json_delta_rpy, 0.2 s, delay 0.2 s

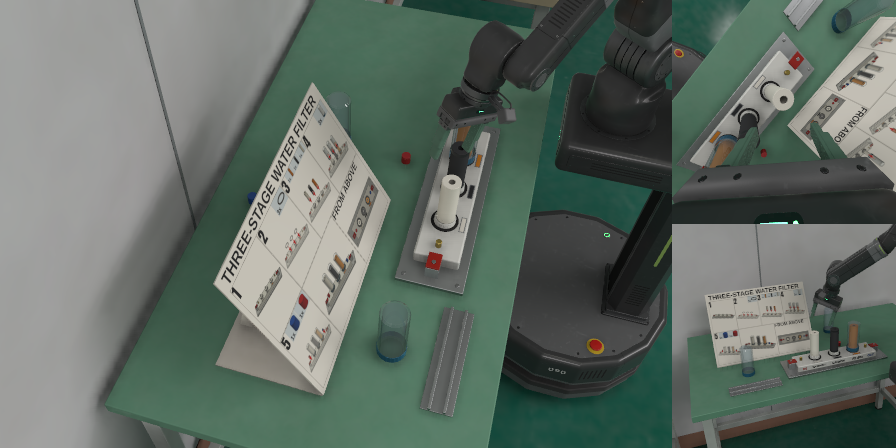R 385 336 218, 20 21 -96, 65 71 29, 74. Base. Camera 303 1333 1248, 19 -58 -79, -96 -29 -1

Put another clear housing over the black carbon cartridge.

{"arm": {"position": {"x": 2.3, "y": 36.6, "z": -0.6}, "rotation": {"roll": -3.2, "pitch": -3.5, "yaw": 16.1}, "grip": 0.72}}
